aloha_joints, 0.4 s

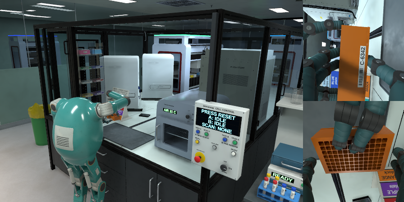R joints 92 25 -67 74 75 -93 -4, 534 6 174, 18 -5 -98, 33 94 1, 126, tips 0 -74 146, 12 74 146, -12 74 146. L joints 16 19 -26 114 26 -27 -1, 498 12 139, 76 -64 -10, -10 3 -99, 39, tips 0 28 145, 12 -28 147, -12 -29 146. Torso joints 486. Base. Camera -1442 -1201 938, 90 35 -26, 37 -93 1
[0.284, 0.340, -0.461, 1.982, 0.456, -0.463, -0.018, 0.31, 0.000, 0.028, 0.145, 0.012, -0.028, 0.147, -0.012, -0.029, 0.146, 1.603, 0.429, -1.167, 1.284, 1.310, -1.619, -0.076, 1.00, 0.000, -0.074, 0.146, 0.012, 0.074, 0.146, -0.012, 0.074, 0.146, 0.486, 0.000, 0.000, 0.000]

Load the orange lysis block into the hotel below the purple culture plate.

[0.313, 0.398, -0.511, 1.983, 0.363, -0.435, 0.129, 0.19, 0.000, 0.009, 0.139, 0.012, -0.011, 0.143, -0.012, -0.013, 0.142, 1.652, 0.445, -1.130, 1.280, 1.347, -1.677, -0.088, 1.00, 0.000, -0.080, 0.143, 0.012, 0.079, 0.144, -0.012, 0.079, 0.143, 0.486, 0.000, 0.000, 0.000]
